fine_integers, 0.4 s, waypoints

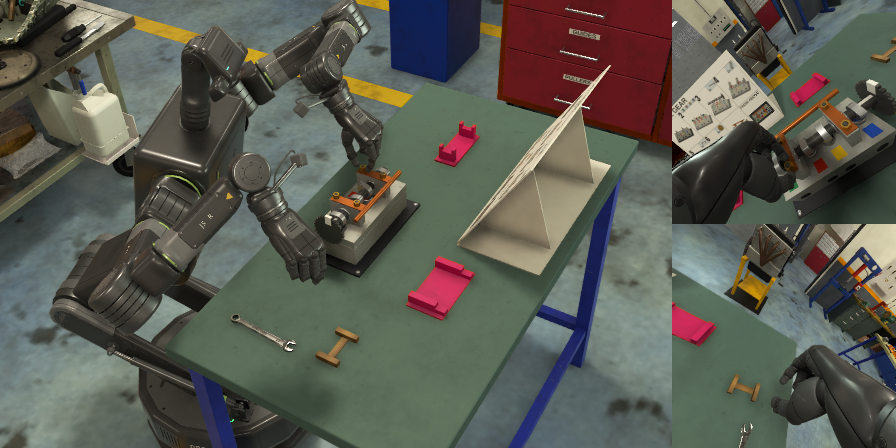R 424 -368 1051, 0 0 -100, 87 -49 0, 10, tips 15 29 125, 15 65 126, 6 44 74, -10 40 66, -21 39 59. L 434 38 990, -1 0 -100, -93 37 1, 8, tips 15 -30 123, 15 -63 125, 6 -44 66, -10 -41 59, -22 -41 54. Camera 797 -1372 2119, -22 71 -67, 97 23 -7
42384,-36799,105065,-27106,-15817,25,1029,1522,2917,12451,1489,6514,12556,633,4376,7379,-976,4021,6574,-2142,3932,5932,43365,3809,99029,17659,-25959,-100,782,1462,-3041,12341,1543,-6257,12500,640,-4389,6617,-977,-4148,5865,-2184,-4072,5375

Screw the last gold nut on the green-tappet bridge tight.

42398,-36819,105150,-27109,-15827,7,1027,1537,2837,12447,1472,6491,12549,625,4387,7400,-982,4028,6533,-2087,3955,5852,43413,3672,99076,26802,-16316,-70,868,1460,-2912,12440,1517,-6447,12511,642,-4250,7096,-975,-3945,6287,-2193,-4041,5657
